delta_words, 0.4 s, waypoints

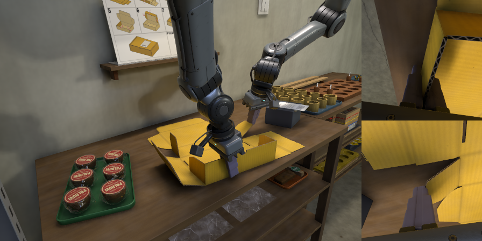R 250 334 809, -12 95 29, -91 1 -41, 0. L 117 369 539, 22 97 13, -42 -2 91, 7. Base. Camera 390, -2 36 93, 100 7 0

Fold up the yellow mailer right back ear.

R left 55 up 21 near 27 tipnear 1 tipleft 1 L right 2 down 8 near 2 cw 1 close 7 B500500500
